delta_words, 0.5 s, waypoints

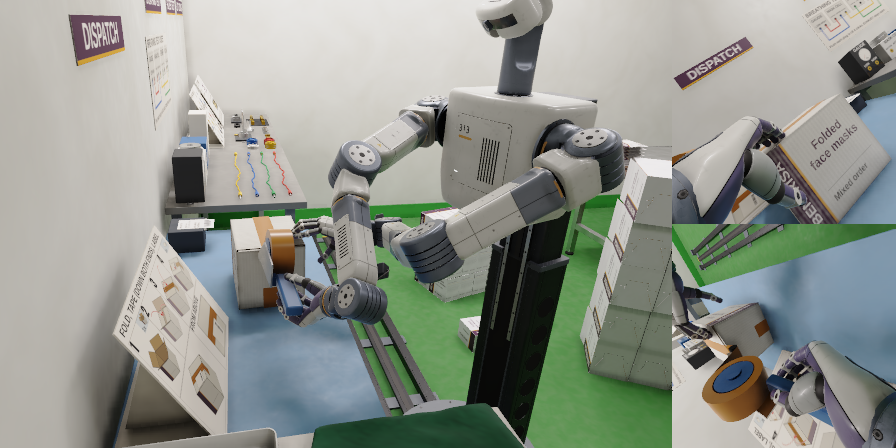R -81 511 899, -77 -18 61, 2 95 30, 16, tips 17 31 125, 20 64 125, 4 60 125, -12 55 121, -27 58 109. L -55 554 1181, -68 72 11, 71 69 -12, 84, tips 15 3 124, 21 -96 126, 4 -96 125, -12 -97 122, -27 -96 107. Base. Camera 702, 1 38 92, 100 -3 0

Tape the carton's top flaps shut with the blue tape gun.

R right 5 up 5 away 22 tipaway 0 close 15t493530487i500480493m501493498r500498499l500500500 L left 1 down 9 tipright 2 close 15t500500500i500508501m500511500r500501499l500499499 B500500500
